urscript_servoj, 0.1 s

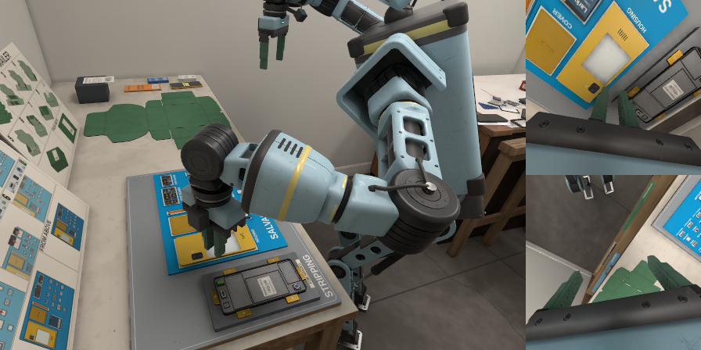R joints 139 0 -85 81 -67 98 -96, 425 77 271, 0 0 -100, 0 100 0, 110. L joints -31 69 65 104 -100 99 -110, 290 631 64, 1 0 -100, -97 24 -1, 17. Torso joints 418. Base. Camera 50 990 518, 32 -77 -56, -91 -42 5
servoj([2.4259, -0.0030, -1.4896, 1.4139, -1.1737, 1.7054, -1.6802]) # right
rq_move(0) # right
servoj([-0.5371, 1.1999, 1.1320, 1.8090, -1.7370, 1.7244, -1.9121]) # left
rq_move(215) # left
set_torso([0.418])
set_base([0.000, 0.000, 0.0000])

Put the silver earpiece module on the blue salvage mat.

servoj([-0.5537, 1.1444, 1.1806, 1.7630, -1.7646, 1.7467, -2.1876]) # left
